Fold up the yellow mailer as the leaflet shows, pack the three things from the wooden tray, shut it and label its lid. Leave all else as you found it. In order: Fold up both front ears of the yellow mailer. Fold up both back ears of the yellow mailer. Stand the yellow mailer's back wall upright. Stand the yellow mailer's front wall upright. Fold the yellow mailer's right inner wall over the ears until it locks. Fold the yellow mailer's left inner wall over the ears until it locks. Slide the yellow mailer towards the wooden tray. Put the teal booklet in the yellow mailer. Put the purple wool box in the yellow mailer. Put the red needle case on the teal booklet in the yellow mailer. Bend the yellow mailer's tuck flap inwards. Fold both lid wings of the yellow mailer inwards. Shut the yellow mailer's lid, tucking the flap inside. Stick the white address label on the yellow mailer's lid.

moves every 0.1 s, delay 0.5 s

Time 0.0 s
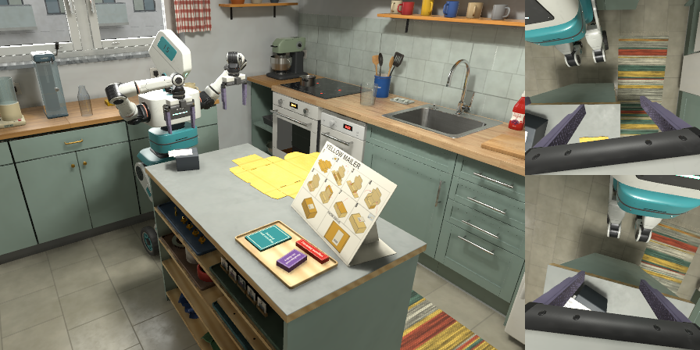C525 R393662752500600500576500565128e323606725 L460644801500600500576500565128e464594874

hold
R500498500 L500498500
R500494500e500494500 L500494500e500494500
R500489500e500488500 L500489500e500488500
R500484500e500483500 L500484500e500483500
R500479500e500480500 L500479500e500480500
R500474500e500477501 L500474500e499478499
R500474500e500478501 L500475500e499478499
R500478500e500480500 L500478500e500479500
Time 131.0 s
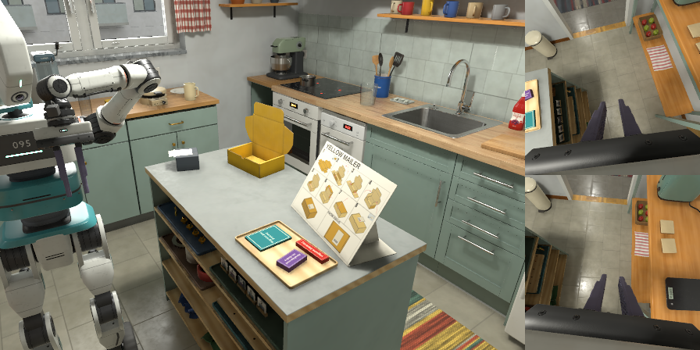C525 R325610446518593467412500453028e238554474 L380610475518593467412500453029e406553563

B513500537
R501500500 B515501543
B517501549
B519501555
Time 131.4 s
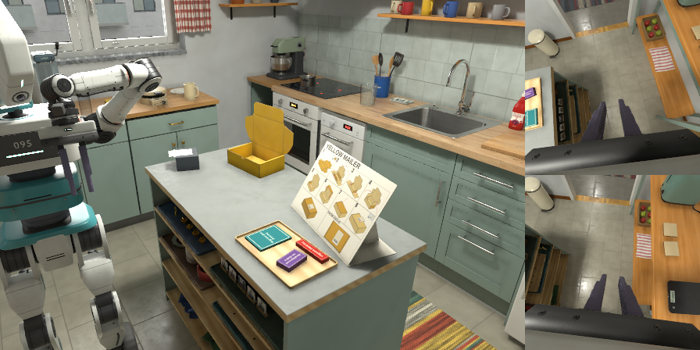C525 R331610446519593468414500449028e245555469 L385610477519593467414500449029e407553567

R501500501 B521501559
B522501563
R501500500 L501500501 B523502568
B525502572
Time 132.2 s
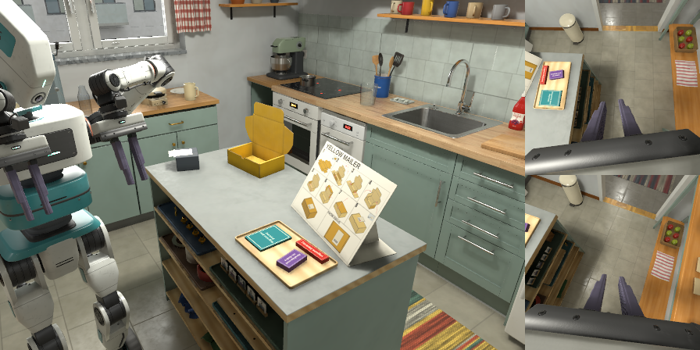C525 R377610451528593475433500426028e290554446 L418610497528593475433500426029e413553590

B529502583
B529502584
B529502585
B529502585
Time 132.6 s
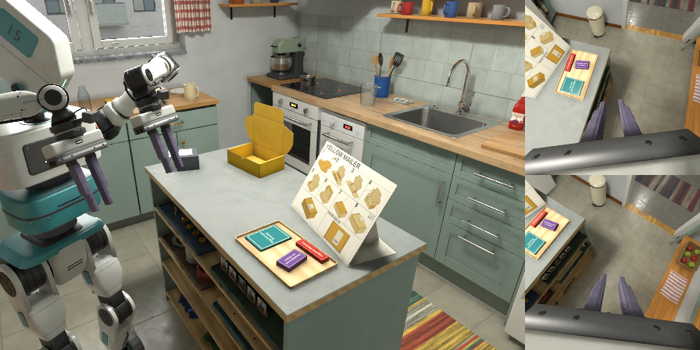C525 R409610463533593482452500412028e327554439 L439610518533593482452500412029e413553608

B529502584
B529502582
B528502580
B527502578
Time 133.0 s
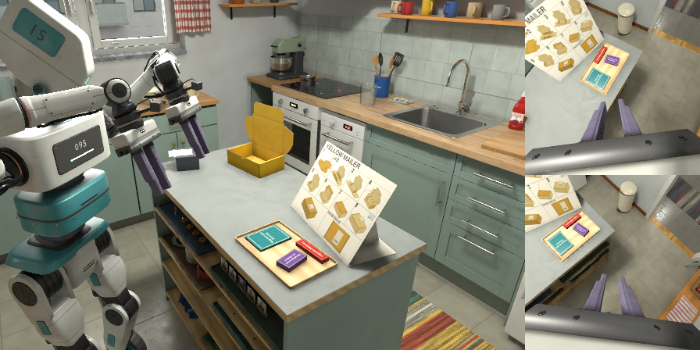C525 R441610486536593491476500403028e367554441 L456610546537593491476500403029e407553627

B526502576
B525502573
B524502569
B522502565
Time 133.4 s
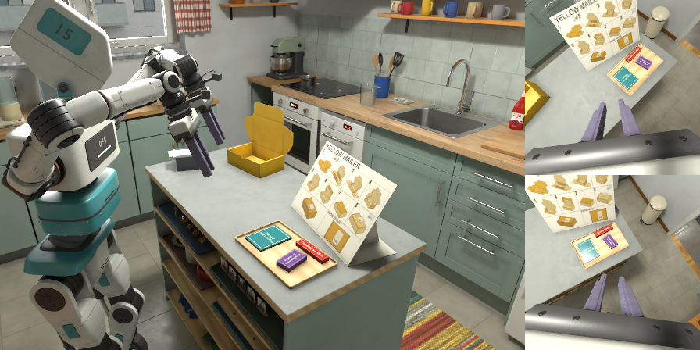C525 R465610515537593500501500400028e405554453 L465610577538593500501500400029e398553643

B521501560
B519501556
L500500499 B517501551
B515500545
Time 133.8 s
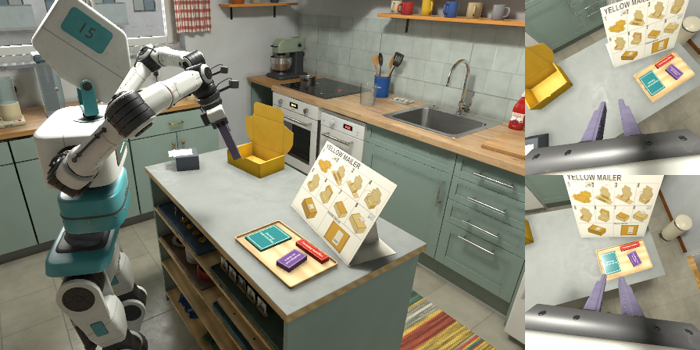C525 R480610546536593509524500403028e435554472 L465610607537593509523500403029e386553655

B514500539
R500500499 B512500533
R500500499 B509500526
L500500500 B507500520
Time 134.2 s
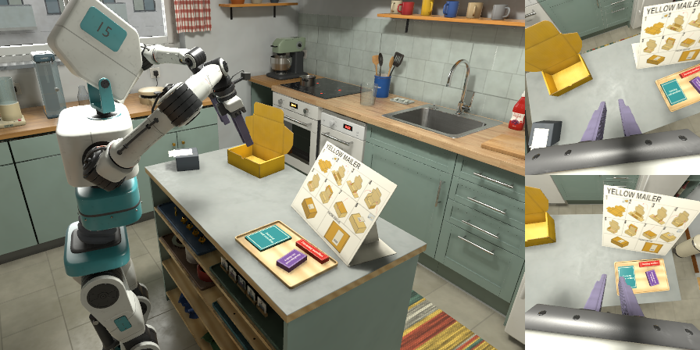C525 R487610572534593515541500409028e454554490 L461610629535593515541500409029e375553662

L500499499 B505500514
R501500499 L501500499 B503500508
R501500499
hold
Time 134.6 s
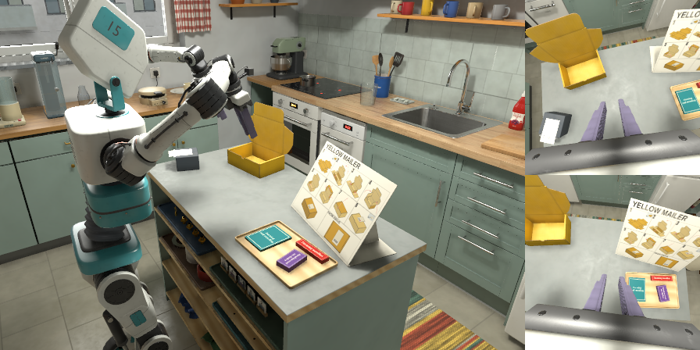C525 R489610589532593519551500414028e465554503 L457610643533593519551500414029e368553665

hold
hold
L500500500
hold
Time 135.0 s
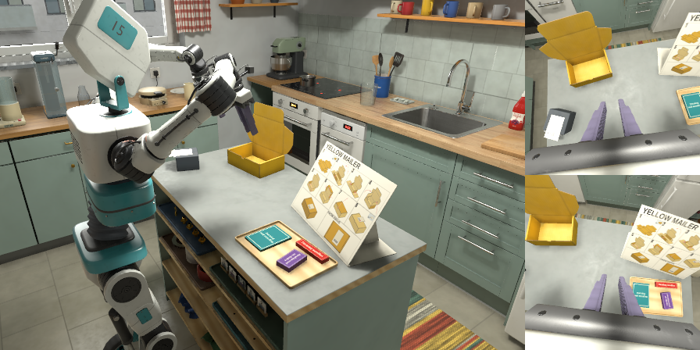C525 R489610595531593520554500416028e468555506 L456610647532593520554500416029e366553666

hold
L499513519500499501500
L498526538499498501500
L498532546498497501500
L498531545499497501500
L498530544500497501500
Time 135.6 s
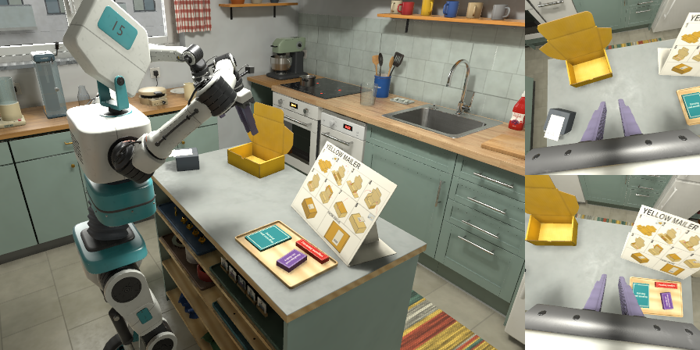C525 R489610594531593520554500416028e468555506 L455610647532593520554500416029e366553666

L498530543499497501500
L497530544499497501500e495516511
L497530545499497501500
L498529544499497501500
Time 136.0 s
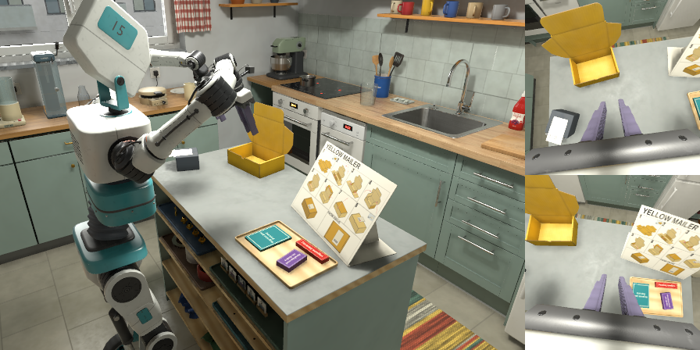C525 R489610595531593520554500416028e468555506 L455621663530593520557499418029e363561674

L498530544500497501500
L498530544500498501500
L498530544499498501500
L499531543499497501500
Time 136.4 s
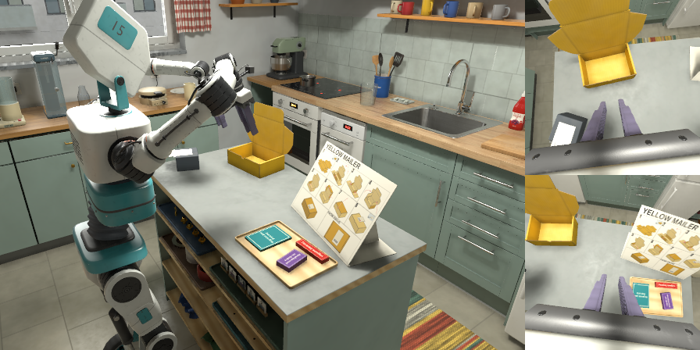C525 R489610594531593520554500416028e468554506 L454634682527594520560499420029e361569679

L502533540500497501500
L509534530
L513533521
L512523512
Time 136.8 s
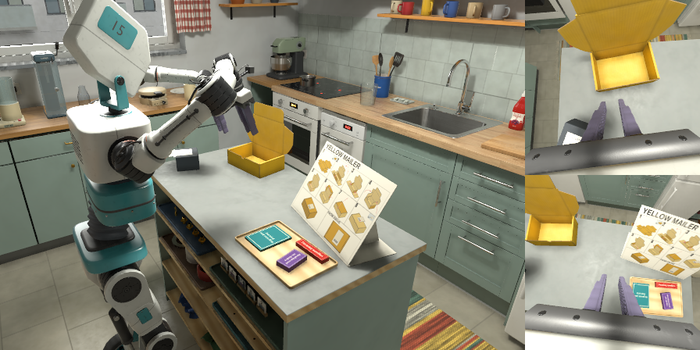C525 R489610594531593520554500416028e468554506 L453647701524595519563499422029e362578683

L508511505
L504503501
L501501501
L501501500
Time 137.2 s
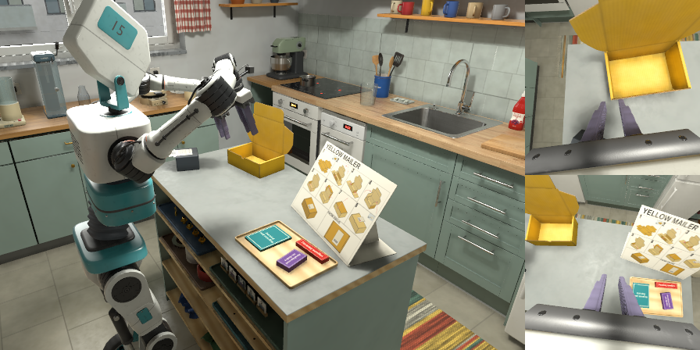C525 R489610594531593520554500416028e468554506 L455662716522596518565500424029e370587683

hold
hold
L500500500
L500502501
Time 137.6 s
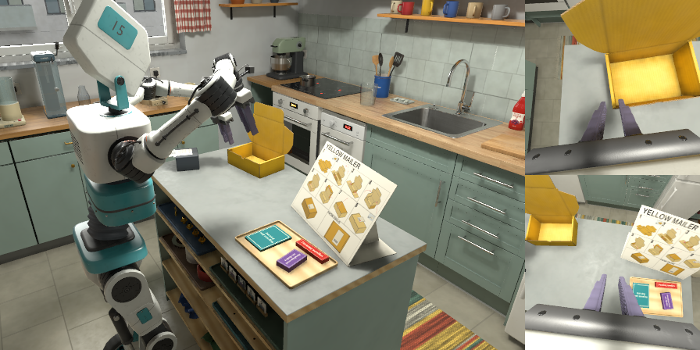C525 R489610594531593520554500416028e468554506 L458667719522596519565500424029e372589683

L504511503
L508522505
L509529506
L507530506500499500500
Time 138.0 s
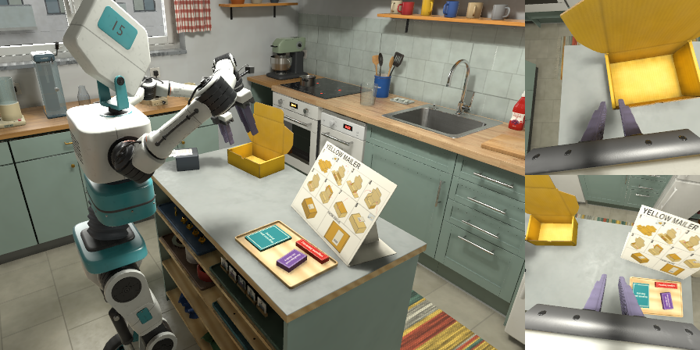C525 R489610594531593520554500416028e468554506 L458667719523596519565500424029e372590683

L505523504
L504514503
L502506502
hold
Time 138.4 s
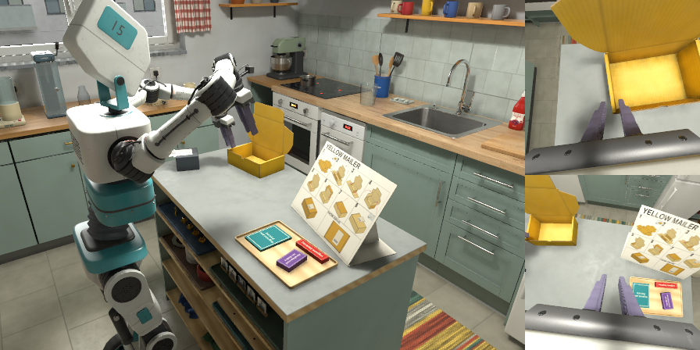C525 R489610594531593520554500416028e468554506 L460675721522596519565500424029e377595681

L500500500
L500500500500500500471
hold
hold
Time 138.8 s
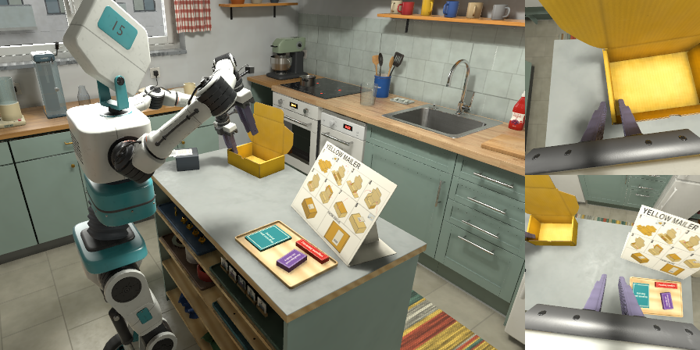C525 R489610594531593520554500416028e468554506 L462682722522596519566500425029e380600680

hold
hold
hold
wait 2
R502507493496487499500 L496500491e494492503
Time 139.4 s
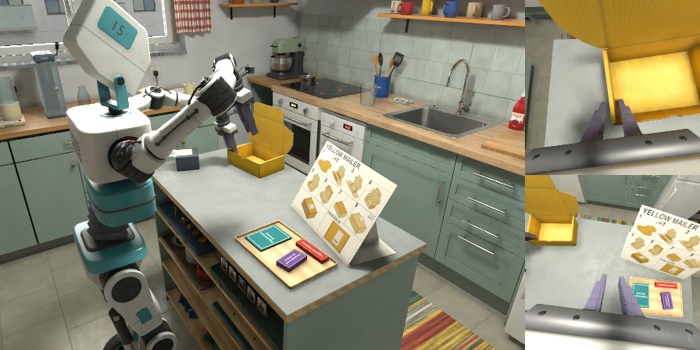C525 R489610594531593520554500416028e468554506 L462682722522596519566500425024e380600680

R504514486491474498500 L491500481e486485506
R505517482489469498500 L488500473
R505516482489469498500 L487501470
R505516483490469497500 L485501468
R505516483490469497500 L484501464e480496507
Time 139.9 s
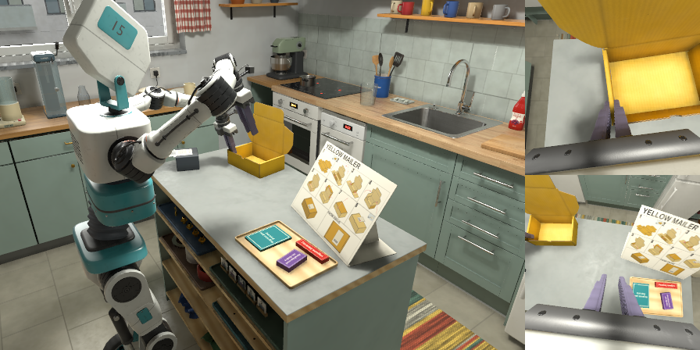C525 R489610594531593520556499417028e468555505 L462682722522596519566500425009e379598680

R505516482490469498500 L483501460
R505516483490469498500 L482501459500501500500
R505517483491468498500 L481501457
R505516483492468498500e502511488 L480501455
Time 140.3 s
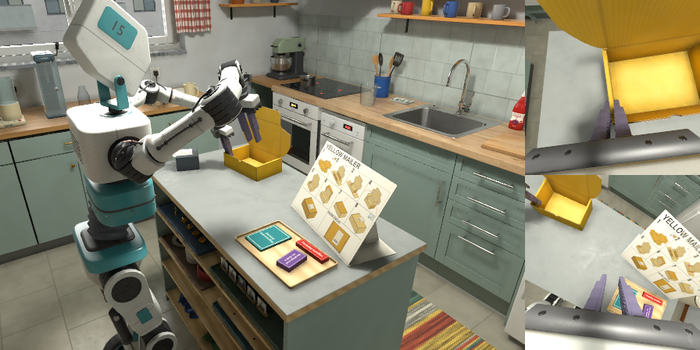C525 R491617587525595518586486452028e472562499 L457682710522595520566500425009e371592683

R505516482492468499500 L480501454e491499502
R505515483492468499500 L480501453e494503502
R505516483492468499500 L480501454e498502501
R504517483492468499504 L480501455
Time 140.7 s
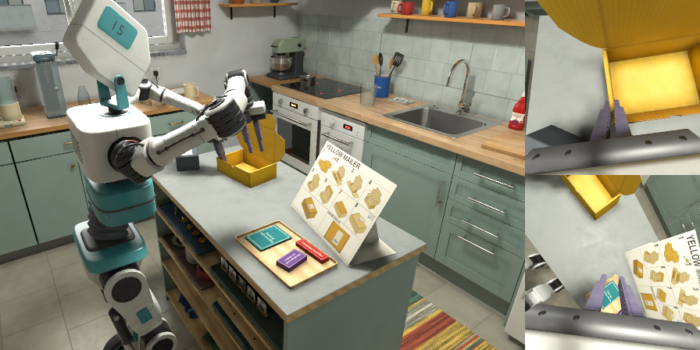C525 R493625579521597515598479499028e475568493 L449682693523595520566500425009e363589686

R505516482493468500500 L481501456
R505516482494468500508 L482501457
R505516483494468500500 L483501460
R505516483494468500511 L484501463e515497495
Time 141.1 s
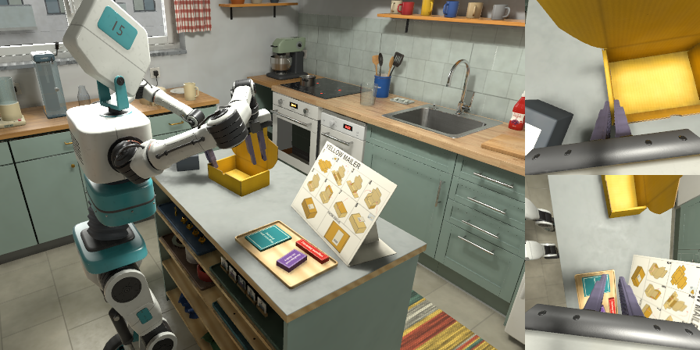C525 R495632572516598513586480547028e476573488 L440682673523595520566500425009e360589686

R505516483495468501500 L485501466e517496494
R505516483495468501508 L486501469e517498494
R505516483496468501500 L489501473
R505515484496469501500 L490501478
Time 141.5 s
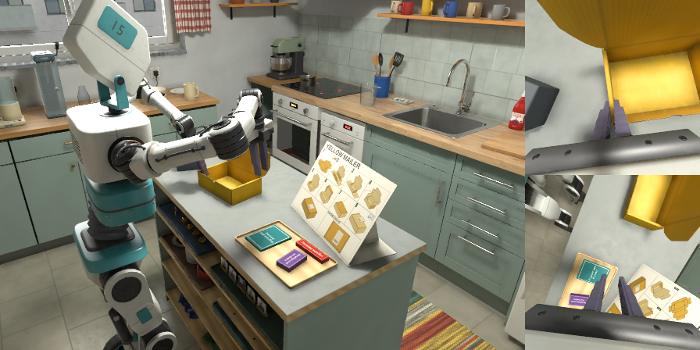C525 R497639564511599509554486583037e476579483 L432682654523595520566500425009e364589685

R503509490498481501500 L494501487
R501503497499493500500
hold
hold
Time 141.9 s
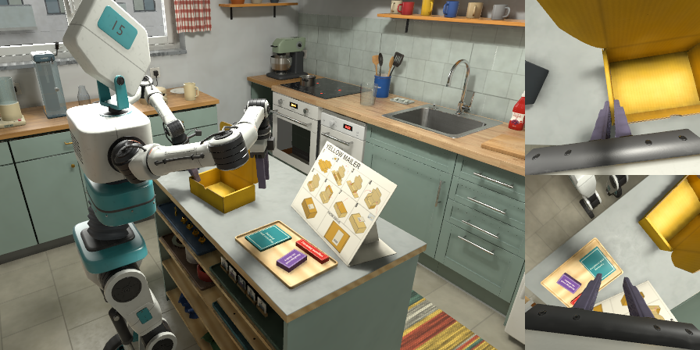C525 R499646556506600506508494599050e476584479 L425682640523595519566500425009e371588683

L500501500500501500500
hold
R499499500
hold
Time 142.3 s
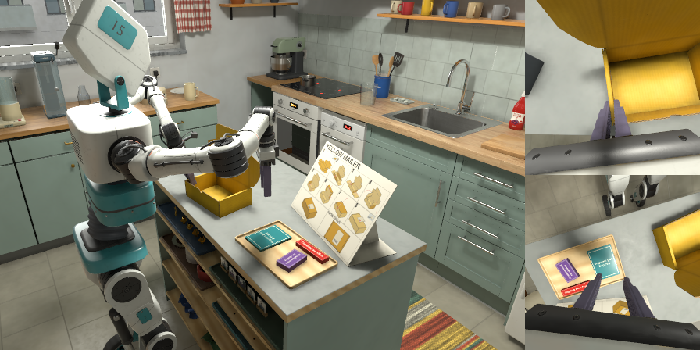C525 R501649553504600504485496599050e476586478 L423682635522596519566500424009e373588682

hold
hold
R502509492498487501508e499501497 L500501501500500500521
R504519485497473502515e499506495
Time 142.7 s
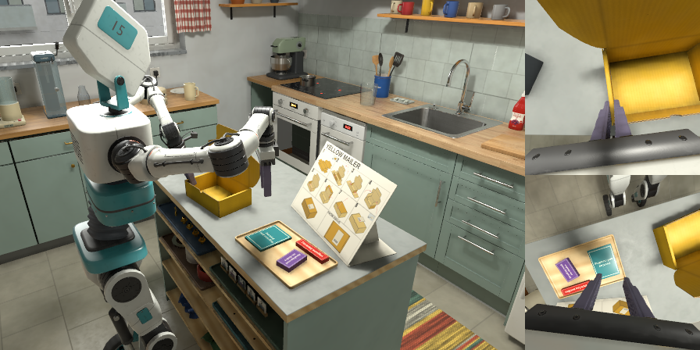C525 R501649553504600504485496599050e476586478 L423682635523596519565500424009e373588682

R505531483497470502500e499511493
R505539486497474501500 L500499500
R503543492498484501500 L498491498
R501541497 L496479497
